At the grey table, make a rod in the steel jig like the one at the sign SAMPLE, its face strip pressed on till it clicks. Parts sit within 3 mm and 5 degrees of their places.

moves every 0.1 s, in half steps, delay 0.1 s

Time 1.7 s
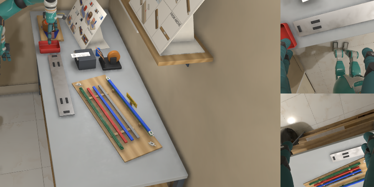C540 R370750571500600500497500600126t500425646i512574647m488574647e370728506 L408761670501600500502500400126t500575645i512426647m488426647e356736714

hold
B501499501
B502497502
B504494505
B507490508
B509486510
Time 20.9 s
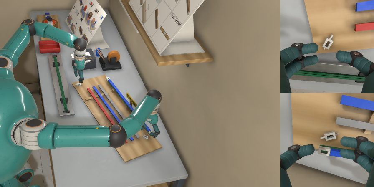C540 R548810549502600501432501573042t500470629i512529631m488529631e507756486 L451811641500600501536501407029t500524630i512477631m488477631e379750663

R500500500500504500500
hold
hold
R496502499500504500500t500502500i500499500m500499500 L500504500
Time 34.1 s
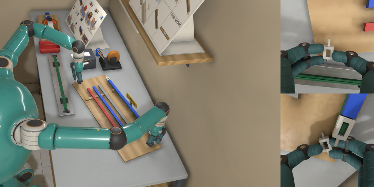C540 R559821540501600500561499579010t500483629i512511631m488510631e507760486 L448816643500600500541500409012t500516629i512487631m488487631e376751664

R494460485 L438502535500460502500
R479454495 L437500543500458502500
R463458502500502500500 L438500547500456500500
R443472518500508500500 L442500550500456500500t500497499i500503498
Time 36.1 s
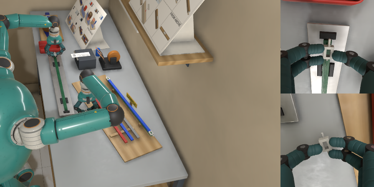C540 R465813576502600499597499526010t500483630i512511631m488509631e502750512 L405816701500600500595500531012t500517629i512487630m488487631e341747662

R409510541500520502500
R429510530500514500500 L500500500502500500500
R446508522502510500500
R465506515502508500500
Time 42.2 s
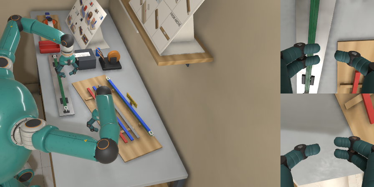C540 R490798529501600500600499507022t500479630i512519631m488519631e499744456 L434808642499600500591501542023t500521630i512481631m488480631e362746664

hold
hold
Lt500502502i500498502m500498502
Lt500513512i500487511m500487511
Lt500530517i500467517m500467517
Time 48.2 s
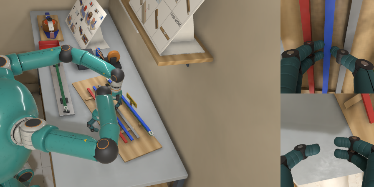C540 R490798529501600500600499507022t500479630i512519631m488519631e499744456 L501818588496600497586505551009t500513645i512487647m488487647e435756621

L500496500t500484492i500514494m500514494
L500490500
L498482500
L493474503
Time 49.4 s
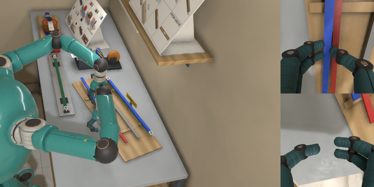C540 R490798529501600500600499507022t500479630i512519631m488519631e499744456 L474812602497600497589504545008t500513645i512488647m488488646e412751649

L395500565500510502500e397490563
L396502569500508502500e391490554
L400500572500508502500e388490544
L404498574500510502500e383490535
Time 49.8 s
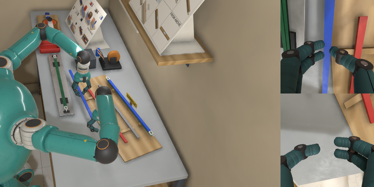C540 R490798529501600500600499507022t500479630i512519631m488519631e499745456 L454812615497600498592504540008t500513645i512488647m488488646e395750659

L406502575500510502500e383492525
L409500579500508502500
L420500575500508502500
L433500565500506502500
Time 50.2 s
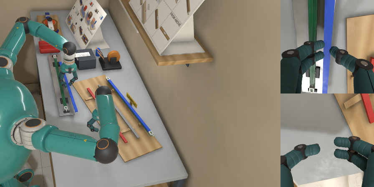C540 R490798529501600500600499507022t500479630i512519631m488519631e499744456 L434812631496600498594504534008t500513645i512488647m488488646e369747664

L452500547500506500500
L469500532
L483500518
hold
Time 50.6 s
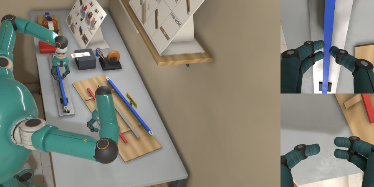C540 R490798529501600500600499507022t500479630i512519631m488519631e499744456 L423812642496600498595504530008t500513645i512488647m488488646e353746664

hold
hold
L503506507504500503500t500483492i500516493m500515494
L504510513506502503500
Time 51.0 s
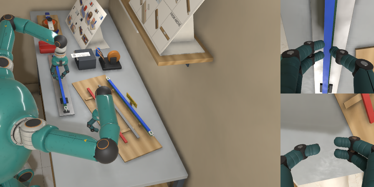C540 R490798529501600500600499507022t500479630i512519631m488519631e499744456 L422812643496600498595505530008t500513645i512488647m488488646e352746664

L503514509t500482492
L502512502502500500500
L501508496
L501504494
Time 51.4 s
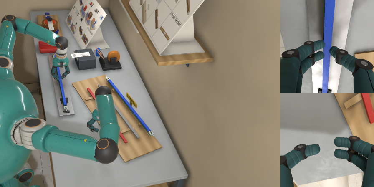C540 R490798529501600500600499507022t500479630i512519631m488519631e499744456 L423815645495600501596505529008t500513645i512488646m488488646e354747664

L501504496
L500506500498500500500
L500506502
L500506502498500498500
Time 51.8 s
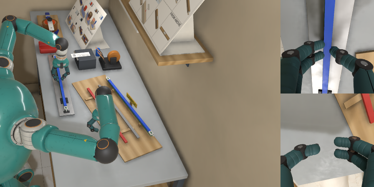C540 R490798529501600500600499507022t500479630i512519631m488519631e499744456 L423816644495600500596505529008t500513645i512488646m488488646e354747664

L500506502498500498500
hold
L500508502
L500512500
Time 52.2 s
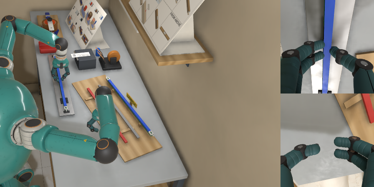C540 R490798529501600500600499507022t500479630i512519631m488519631e499744456 L423817644496600499596504529008t500513645i512488646m488488646e354748664

L500516500
L498520502
L498520502
hold
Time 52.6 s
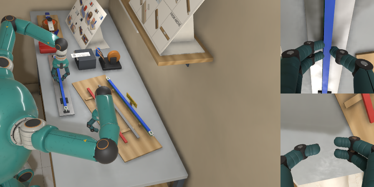C540 R490798529501600500600499507022t500479630i512519631m488519631e499744456 L423817644496600499596504529007t500512645i512488646m488488646e354748664

hold
L500512502
L500506502
L500502500500500502500
L500498500502500502500
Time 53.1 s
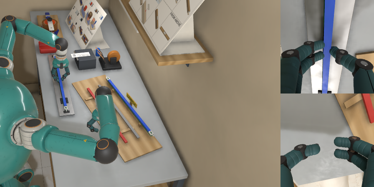C540 R490798529501600500600499507022t500479630i512519631m488519631e499744456 L423817644496600499596504529008t500513645i512488646m488488646e354748664

L500496500
L500496500502500500500
L500496500502500500500
L500498500
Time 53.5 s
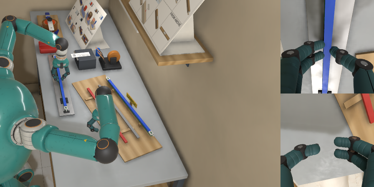C540 R490798529501600500600499507022t500479630i512519631m488519631e499744456 L423816644495600500596505529008t500513645i512488646m488488646e354748664

hold
hold
L501500496t500478489i500517493m500517493
L501500494t500478488i500518492m500518492
L501502494
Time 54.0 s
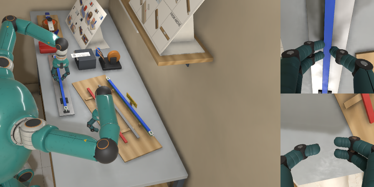C540 R490798529501600500600499507022t500479630i512519631m488519631e499744456 L423816644495600501596505529008t500512645i512488646m488488646e355748664

L500504498498500500500
L500506500496500499500
L500506502
L500506502
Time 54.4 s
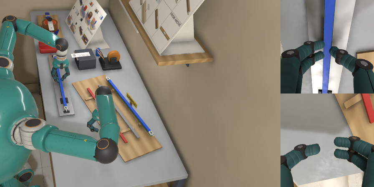C540 R490798529501600500600499507022t500479630i512519631m488519631e499744456 L423817644495600499596505529007t500512645i512488646m488488646e354748664

L500506502
L500506502
L498508502
L498514502
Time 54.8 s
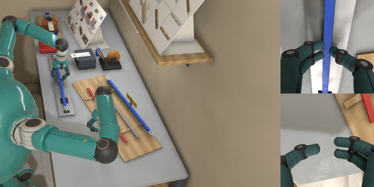C540 R490798529501600500600499507022t500479630i512519631m488519631e499744456 L423818644495600499596505529007t500512645i512488646m488488646e354748664

L500518502
L500518502t500479489
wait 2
L498510502
L498504502t500481490i500517493m500517493
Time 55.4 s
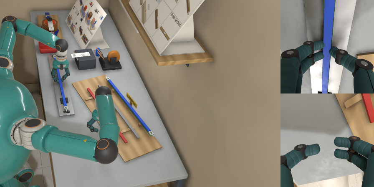C540 R490798529501600500600499507022t500479630i512519631m488519631e499744456 L423818644495600499596505529007t500512644i512488646m488488646e354748664

L500502502t500481491m500516494
L500498500502500500500i500516494
L500496500t500481491
L500496500504500501500m500515494
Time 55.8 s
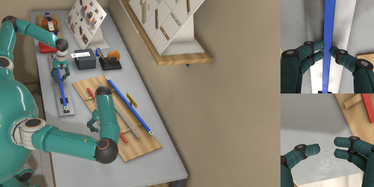C540 R490798529501600500600499507022t500479630i512519631m488519631e499744456 L423818644495600500596505529008t500512645i512488646m488488646e354748664

hold
hold
hold
L500498500t500486494i500512495m500512495
Lt500489496i500509497m500509497
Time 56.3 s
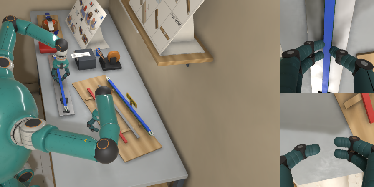C540 R490798529501600500600499507022t500479630i512519631m488519631e499744456 L423817644495600501596505529008t500512645i512488647m488488647e355748664

L500496500t500491496i500507497m500507497
L500496500t500493497i500506498m500505498
Lt500497499i500502499m500502499
hold
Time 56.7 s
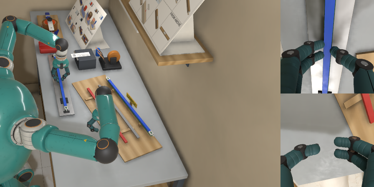C540 R490798529501600500600499507022t500479630i512519631m488519631e499744456 L423816644495600501596505529009t500513645i512487647m488487647e355748664

hold
L498502500498500500500t500492497i500506498m500506498
L498504500496500499500t500486494i500511496m500511496
L500506502t500480490i500516493m500515493
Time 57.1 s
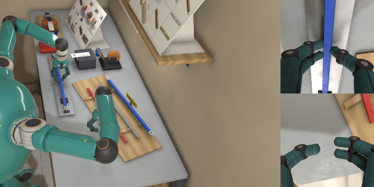C540 R490798529501600500600499507022t500479630i512519631m488519631e499744456 L423817644495600500596505529009t500513645i512487647m488487647e354748664

L500506502498500500500
L500504500m500515494
hold
hold
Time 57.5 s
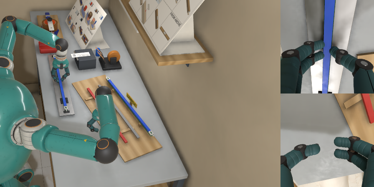C540 R490798529501600500600499507022t500479630i512519631m488519631e499744456 L423818644495600499596505529009t500513645i512487647m488487647e354748664

Lt500490496i500508497m500508497
Lt500501500i500501500m500501500
Lt500502500i500499500m500499500
Lt500502500i500497500m500497500
Lt500503500i500496500m500496500
Lt500506500i500493500m500493500
Lt500506500
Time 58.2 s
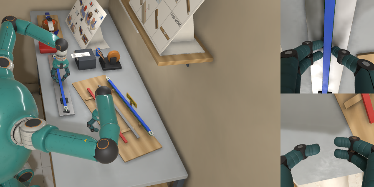C540 R490798529501600500600499507022t500479630i512519631m488519631e499744456 L423818644495600499596505529018t500518645i512483647m488483647e354748664

hold
hold
hold
L500496500
L500488500
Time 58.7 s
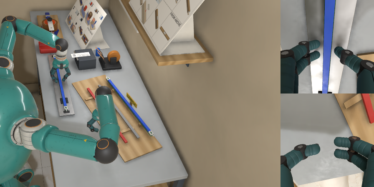C540 R490798529501600500600499507022t500479630i512519631m488519631e499744456 L423818644495600499596505529025t500522645i512479647m488479647e354748664

L500470500
L498452500e491480495
L488434496e483474491
L475418492
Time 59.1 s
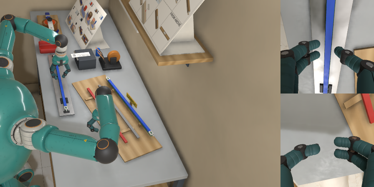C540 R490798529501600499600499507022t500479630i512519631m488519631e499744456 L422810644495600499596505529026t500522645i512479647m488479647e353746664

L463416488
L456424485498500500500
L458444485
L469464491
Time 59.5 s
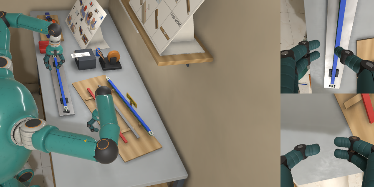C540 R490798529501600500600499507022t500479630i512519631m488519631e499744456 L414793641496600498596504529026t500522645i512479647m488479647e345741661

L484482496
hold
hold
L500500500
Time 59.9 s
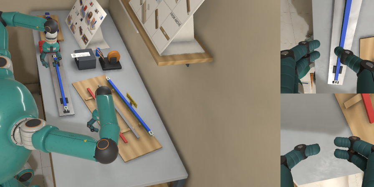C540 R490798529501600500600499507022t500479630i512519631m488519631e499744456 L411789640496600498596505529026t500522645i512479647m488479647e341740660

hold
hold
hold
hold
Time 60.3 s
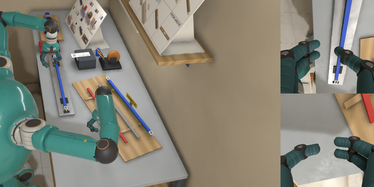C540 R490798529501600500600499507022t500479630i512519631m488519631e499744456 L411789640495600498596505529026t500522645i512479647m488479647e341740660

hold
hold
hold
hold
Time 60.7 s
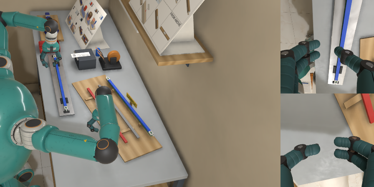C540 R490798529501600500600499507022t500479630i512519631m488519631e499744456 L411789640495600498596505529026t500522645i512479647m488479647e341740660

done
